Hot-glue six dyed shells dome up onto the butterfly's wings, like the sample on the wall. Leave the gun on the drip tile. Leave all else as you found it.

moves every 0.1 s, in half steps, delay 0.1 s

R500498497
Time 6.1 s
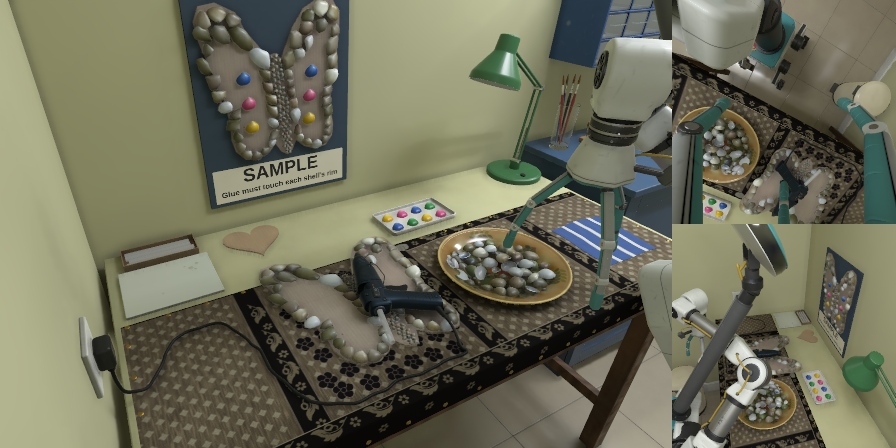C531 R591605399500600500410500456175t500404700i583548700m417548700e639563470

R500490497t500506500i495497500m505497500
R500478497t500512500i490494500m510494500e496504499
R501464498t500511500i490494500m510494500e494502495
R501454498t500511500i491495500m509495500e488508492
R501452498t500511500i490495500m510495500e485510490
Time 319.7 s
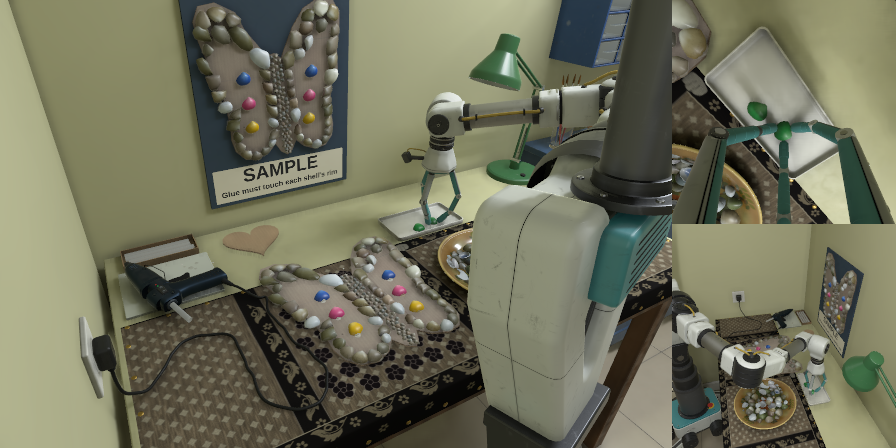C531 R564656518500600499561500579024t500482699i516509700m484509699e636562464

R507496516502450501500
R507496516500448500500
R507496516500448500500
R504498517500448500500
R506496518500450500500
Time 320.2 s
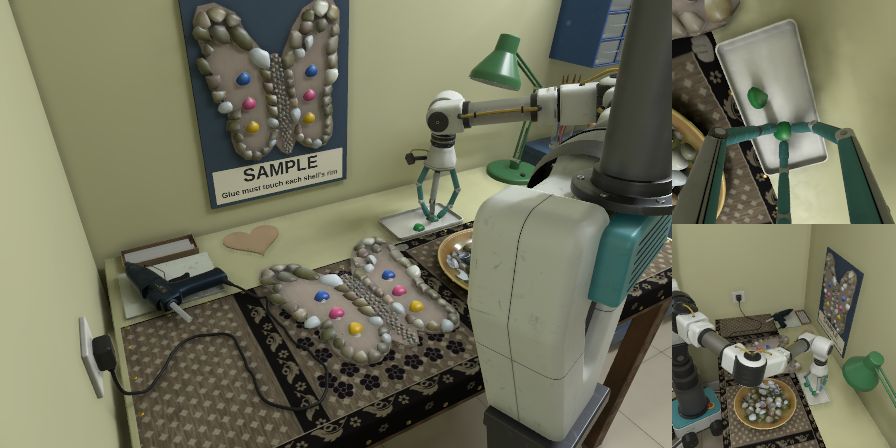C531 R566656522500600500530500595024t500482699i516509699m484509699e635561464

R507496516500450500500
R507496516501450498500
R507498516501448498500
R507498516502448501500
R507496516500448500500
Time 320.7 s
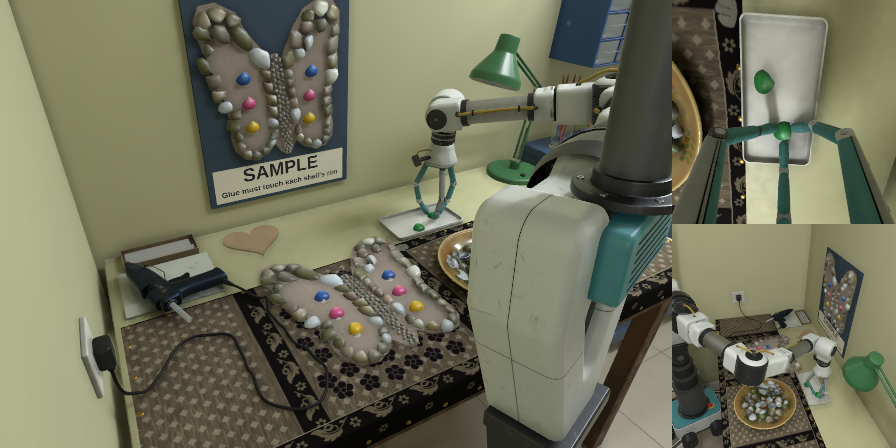C531 R567656526500600500495500600024t500482699i516509699m484509699e633561465

R507496516500450500500
R505496515500450500500
R507498516500448500500
R505498515500448500500e486498507
R505496515502452501500e489496506
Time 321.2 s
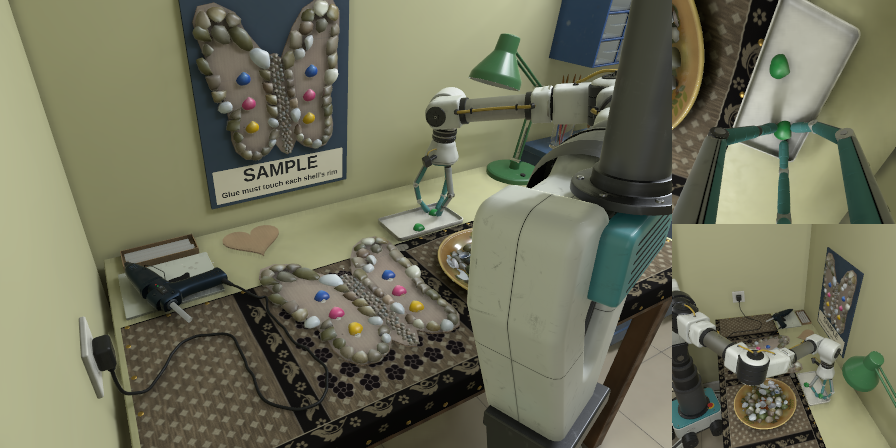C531 R568656530500600499460501592024t500482699i516509699m484509699e632562466

R504496511502464501500
Rt500497500i503502500m497502500
hold
R500494497501498498500i502501500
R500486497t500499500m498501500
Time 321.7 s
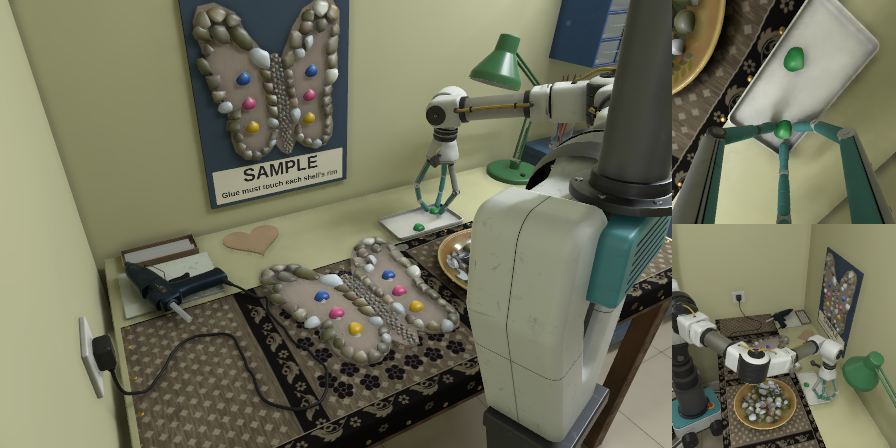C531 R569656532500600500443500582030t500479699i519511700m482510699e631561466

R500478497t500499500
R500468497
R500462497
R500468497
hold
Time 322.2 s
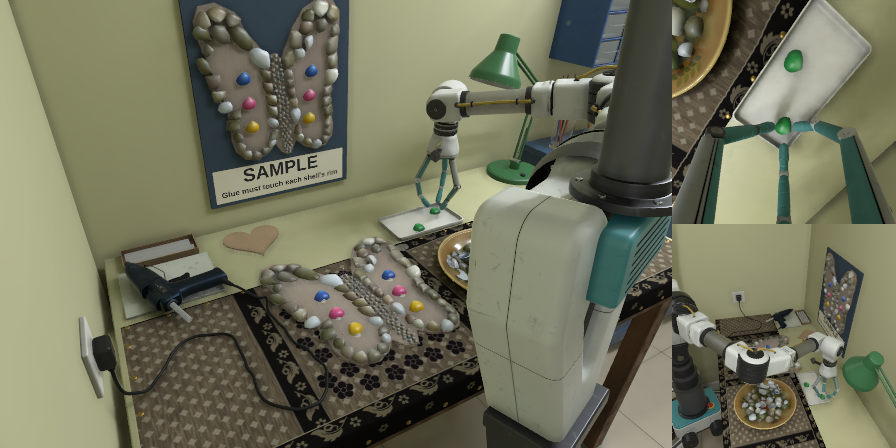C531 R569651532500600500443500582032t500478699i519511700m480511699e632560466

hold
hold
hold
R500480497
R500462494t500497500i503502500m498501500
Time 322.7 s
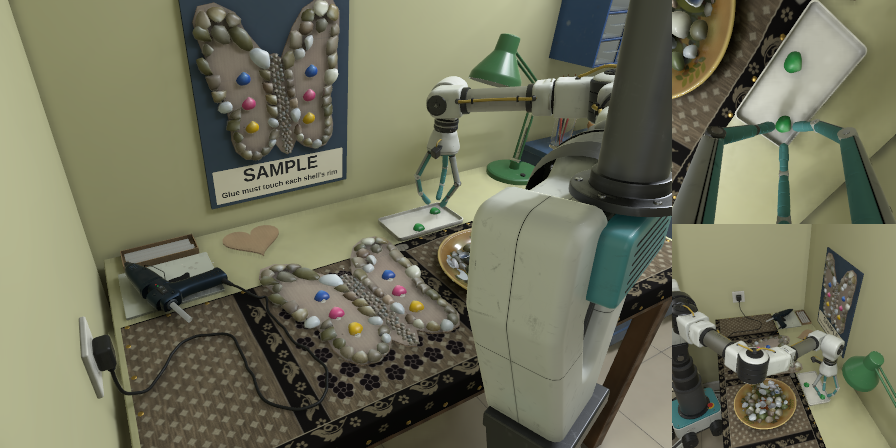C531 R569650532500600500443500582032t500478699i519511700m480511699e632560466

R503438487t500491500i508505500m493504500
R511424475t500487500i512507500m488507500
R521416457t500485500i513508500m487508500
R531416440i509505500
R535426432
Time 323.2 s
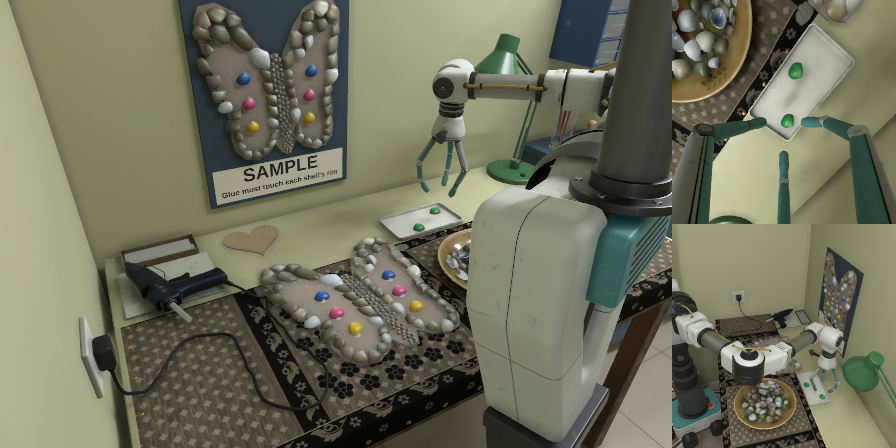C531 R571638528500600500443500582064t500461699i533519700m467519699e636558464

R535436435
R527452447
R520464459
R511476475
hold
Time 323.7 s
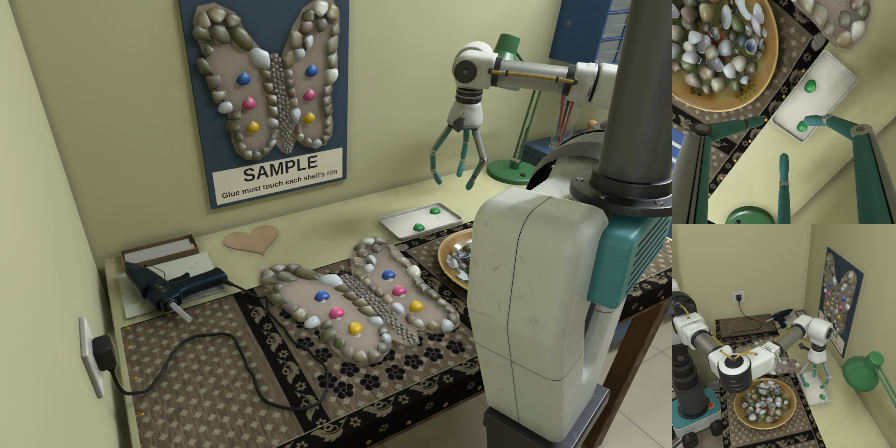C531 R576627518500600501443499582069t500459699i536521700m465521699e646557457

R501494493
hold
hold
hold
hold
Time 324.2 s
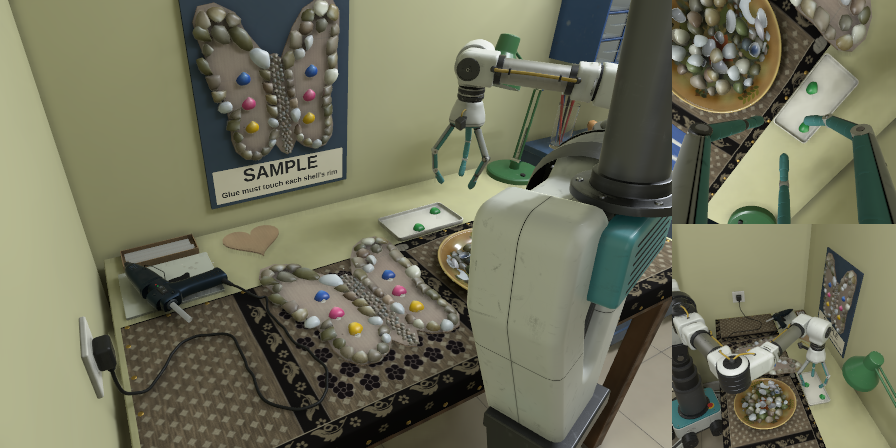C531 R577626517500600500443500582069t500459699i536521700m465521699e647556456

hold
hold
hold
hold
hold
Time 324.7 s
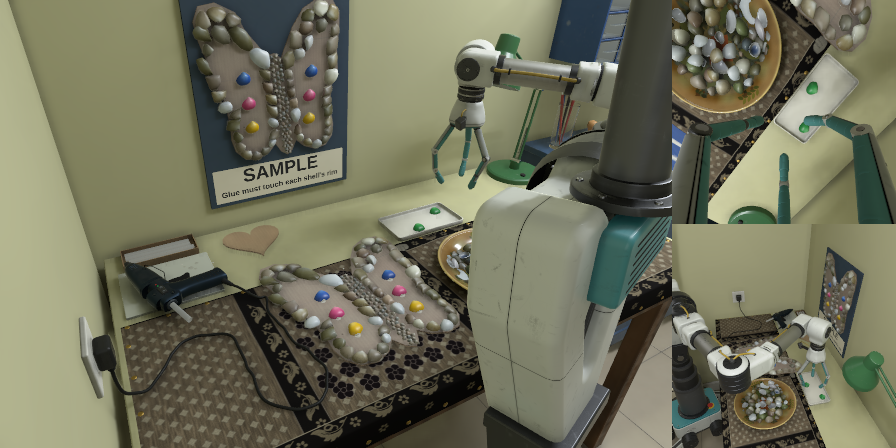C531 R577626517500600500443500582069t500459699i536521700m465521699e647556456

hold
hold
hold
hold
hold
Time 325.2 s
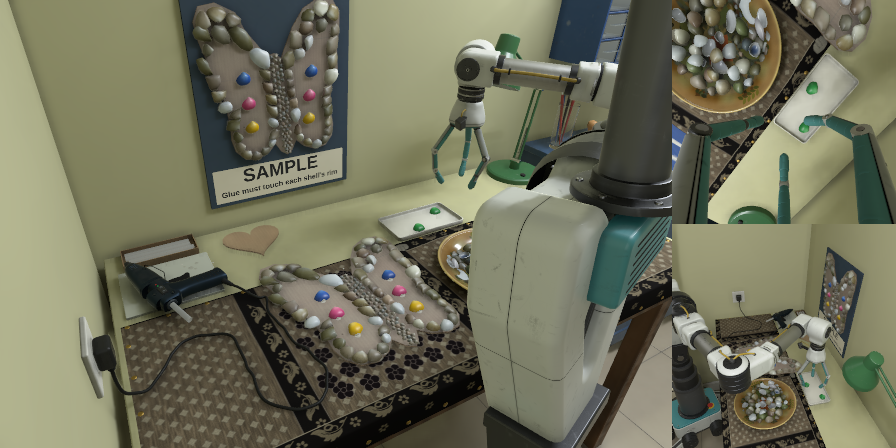C531 R577626517500600500443500582069t500459699i536521700m465521699e647556456

hold
hold
hold
hold
hold
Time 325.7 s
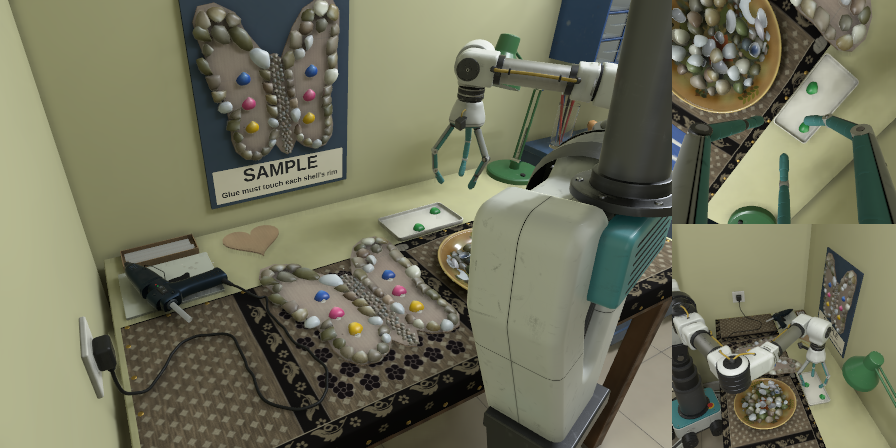C531 R577626517500600500443500582069t500459699i536521700m465521699e647556456

hold
hold
hold
hold
hold
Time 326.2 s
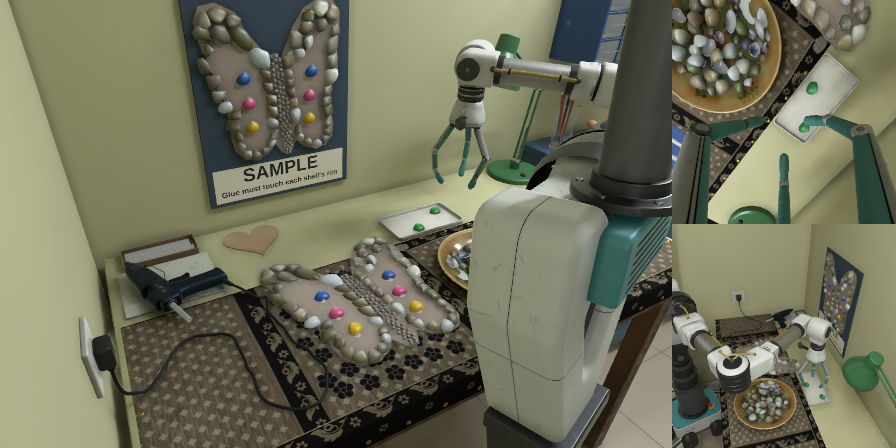C531 R577626517500600500443500582069t500459699i536521700m465521699e647556456

hold
hold
hold
hold
hold
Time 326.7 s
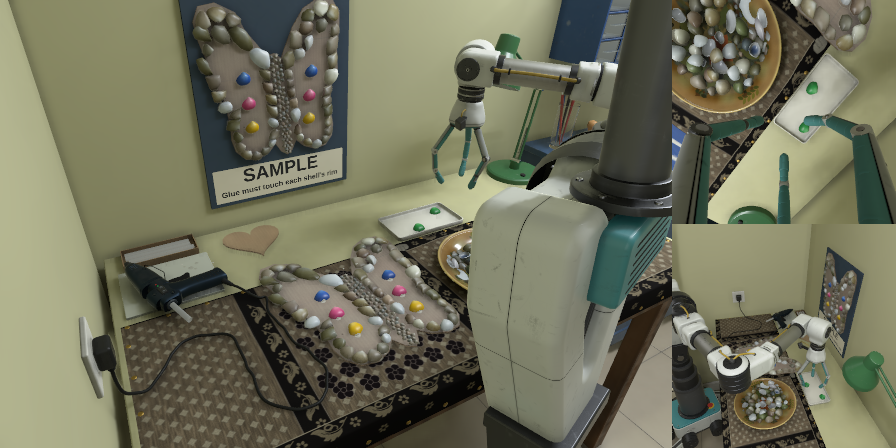C531 R577626517500600500443500582069t500459699i536521700m465521699e647556456

hold
hold
hold
hold
hold
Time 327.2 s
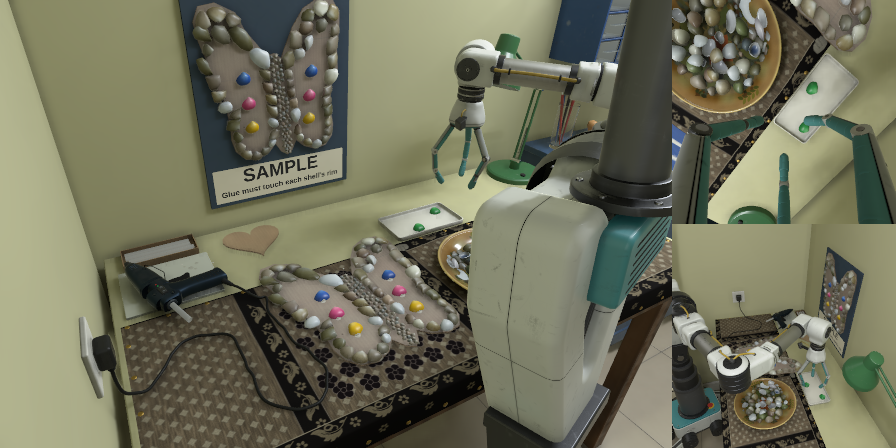C531 R577626517500600500443500582069t500459699i536521700m465521699e647556456

hold
hold
hold
hold
hold
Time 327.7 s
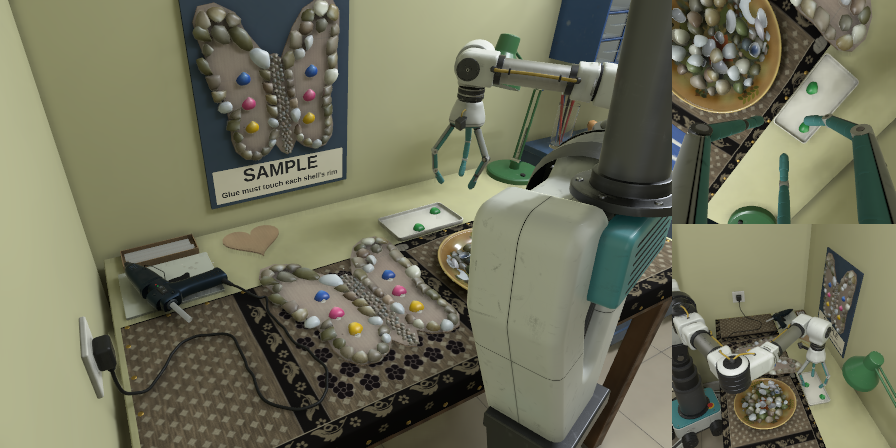C531 R577626517500600500443500582069t500459699i536521700m465521699e647556456

hold
hold
hold
hold
hold
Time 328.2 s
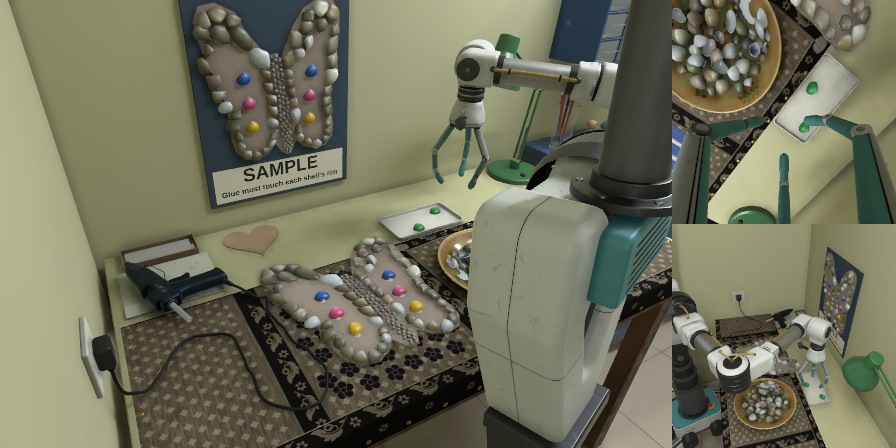C531 R577626517500600500443500582069t500459699i536521700m465521699e647556456

hold
hold
hold
hold
hold
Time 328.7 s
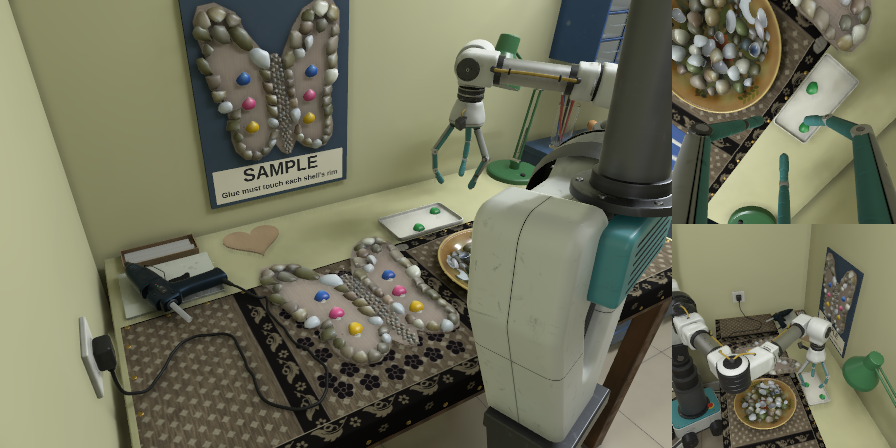C531 R577626517500600500443500582069t500459699i536521700m465521699e647556456

hold
hold
hold
hold
hold
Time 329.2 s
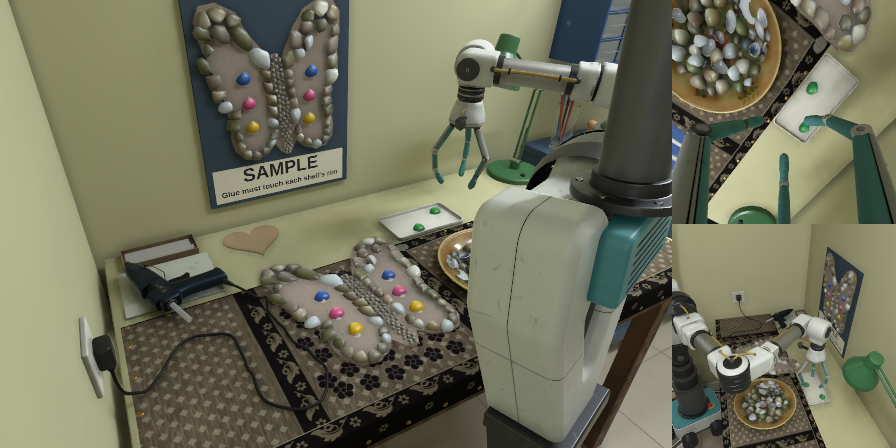C531 R577626517500600500443500582069t500459699i536521700m465521699e647556456

hold
hold
hold
hold
hold
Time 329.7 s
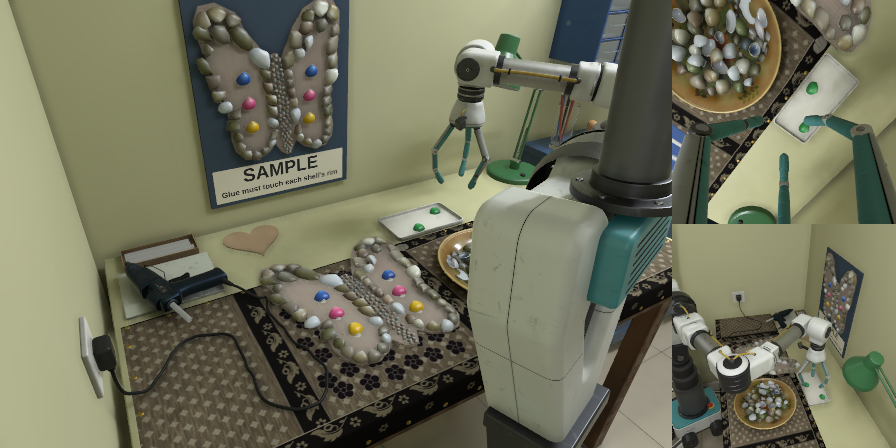C531 R577626517500600500443500582069t500459699i536521700m465521699e647556456

hold
hold
hold
hold
hold
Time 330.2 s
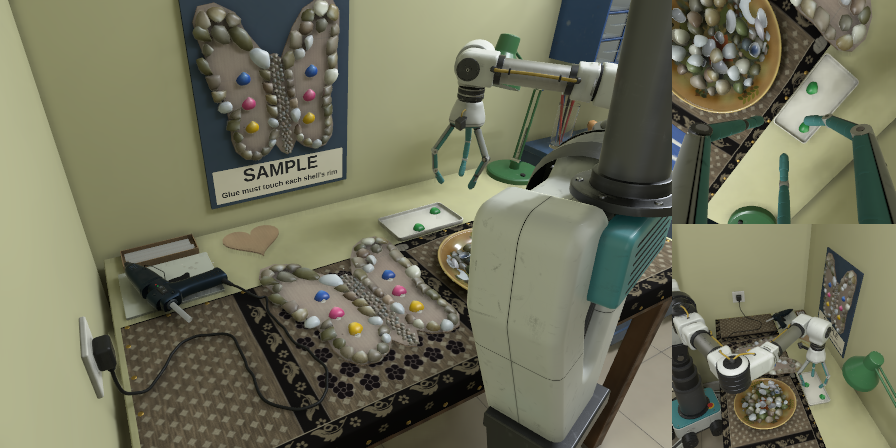C531 R577626517500600500443500582069t500459699i536521700m465521699e647556456

hold
hold
hold
hold
hold
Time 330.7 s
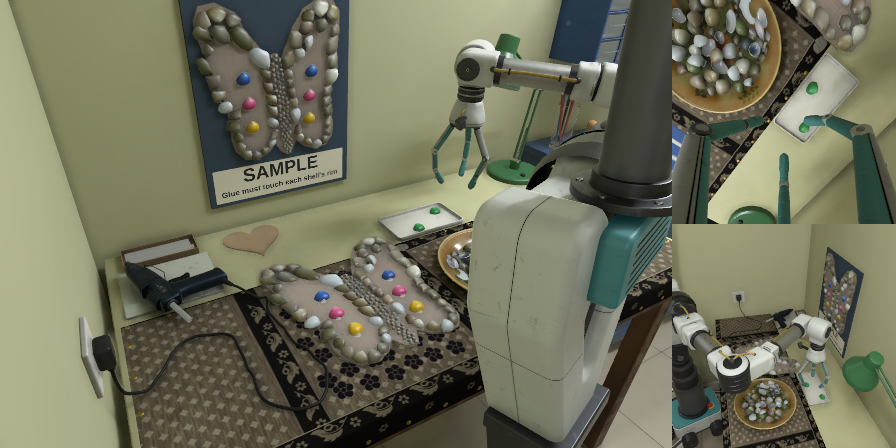C531 R577626517500600500443500582069t500459699i536521700m465521699e647556456

hold
hold
hold
hold
hold
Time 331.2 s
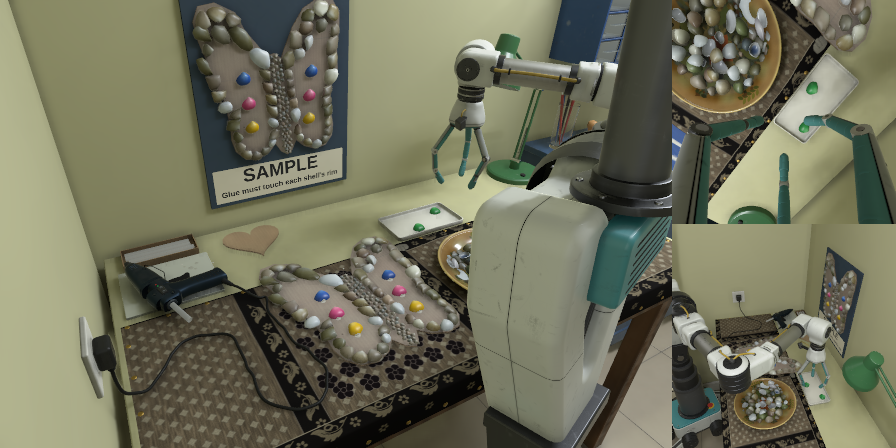C531 R577626517500600500443500582069t500459699i536521700m465521699e647556456

hold
hold
hold
hold
hold
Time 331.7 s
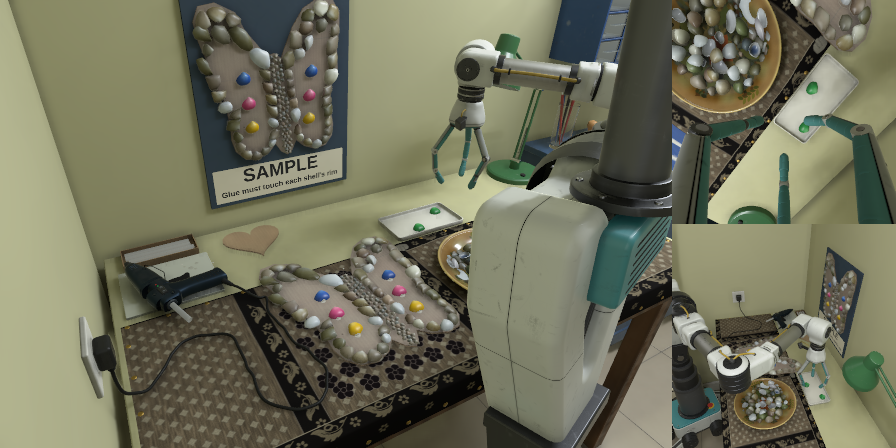C531 R577626517500600500443500582069t500459699i536521700m465521699e647556456

hold
hold
hold
hold
hold
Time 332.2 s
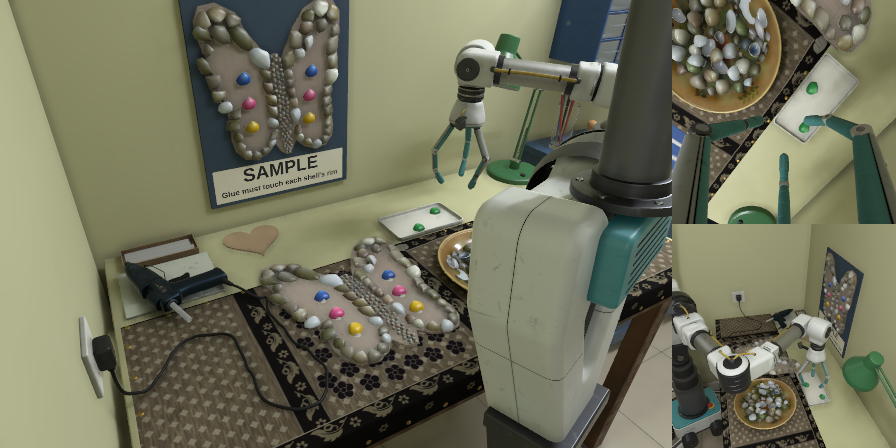C531 R577626517500600500443500582069t500459699i536521700m465521699e647556456

hold
hold
hold
hold
hold
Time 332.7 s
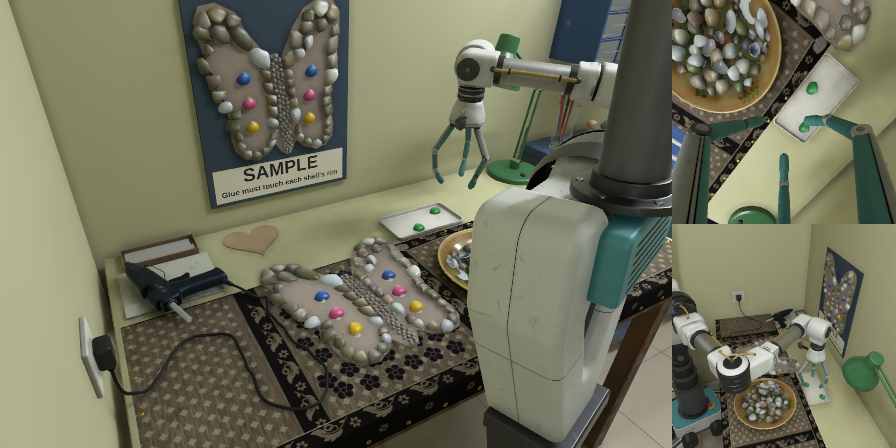C531 R577626517500600500443500582069t500459699i536521700m465521699e647556456

hold
hold
hold
hold
hold
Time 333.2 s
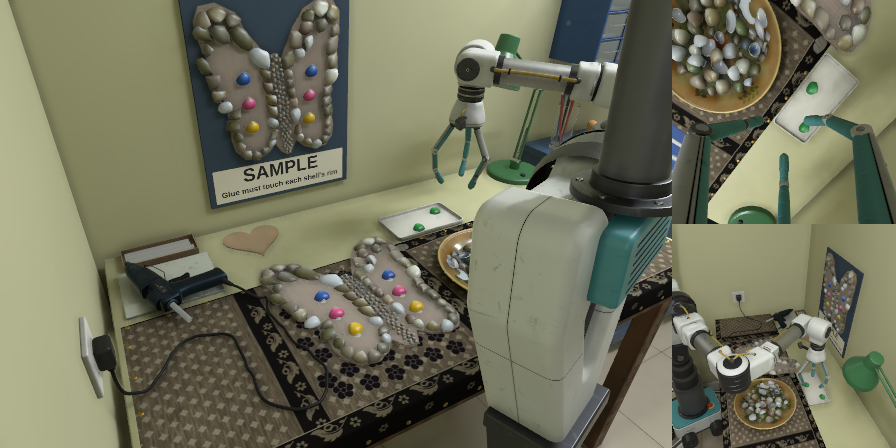C531 R577626517500600500443500582069t500459699i536521700m465521699e647556456

hold
hold
hold
hold
hold
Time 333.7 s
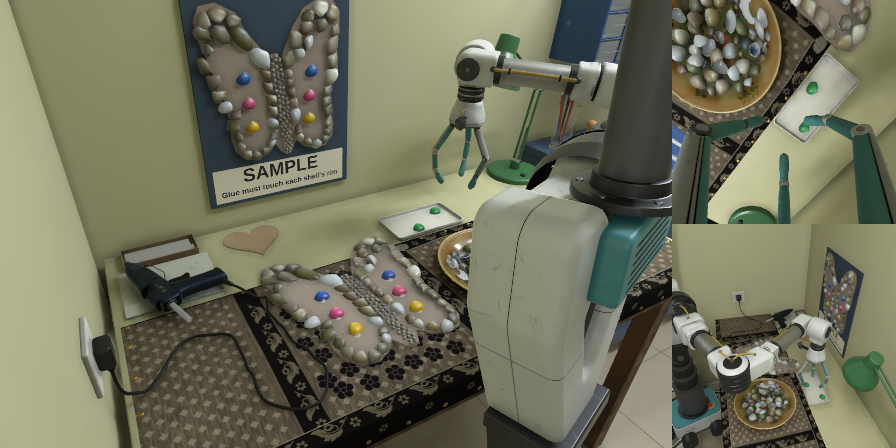C531 R577626517500600500443500582069t500459699i536521700m465521699e647556456

hold
hold
hold
hold
hold
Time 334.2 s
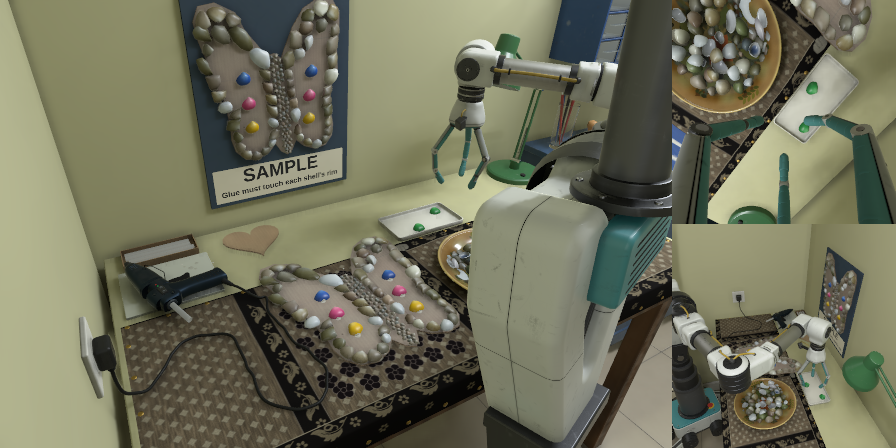C531 R577626517500600500443500582069t500459699i536521700m465521699e647556456

hold
hold
hold
hold
hold
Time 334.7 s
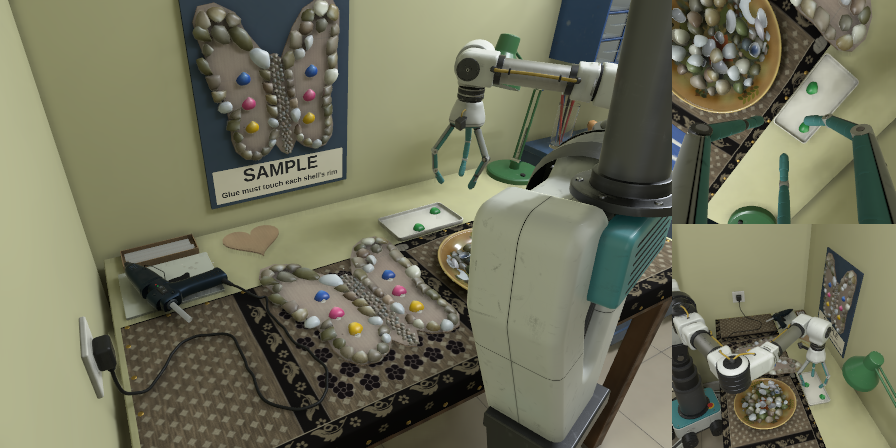C531 R577626517500600500443500582069t500459699i536521700m465521699e647556456

hold
hold
hold
hold
hold
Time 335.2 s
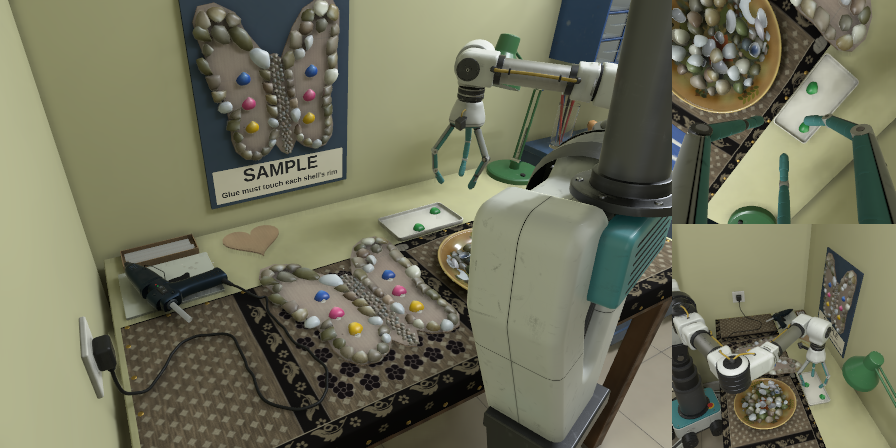C531 R577626517500600500443500582069t500459699i536521700m465521699e647556456

hold
hold
hold
hold
hold
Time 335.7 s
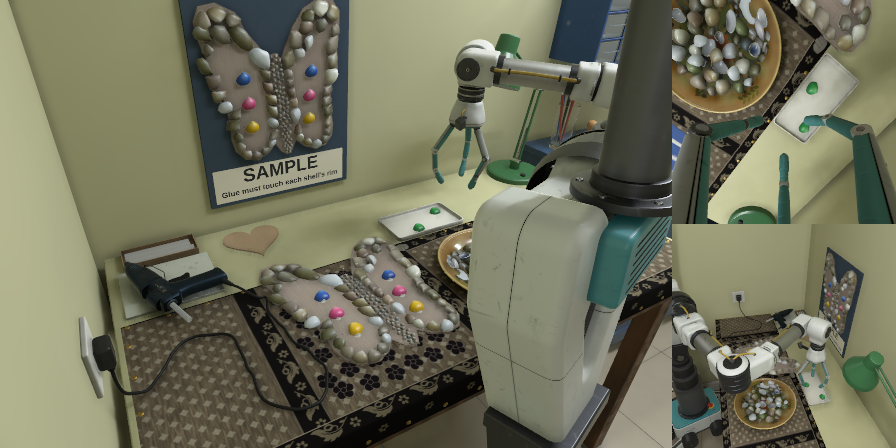C531 R577626517500600500443500582069t500459699i536521700m465521699e647556456

done
